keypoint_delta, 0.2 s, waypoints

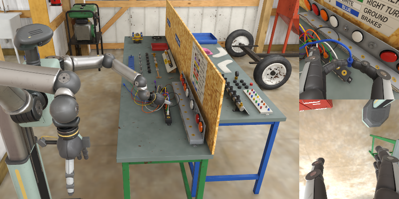R -233 622 631, 0 100 0, -6 0 100, 126, tips 0 -75 145, 23 74 147, 0 74 147, -23 74 147. L 136 907 1559, 72 52 46, 61 -14 -78, 7, tips 0 15 129, 23 -83 143, 0 -10 131, -23 -88 140. Base. Camera 1057, 0 49 87, 100 0 0

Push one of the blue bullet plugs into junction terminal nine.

R500500499500501501500500501 L503543491492492523501485512t500482487i500497498m500529476r500502501 B500500500
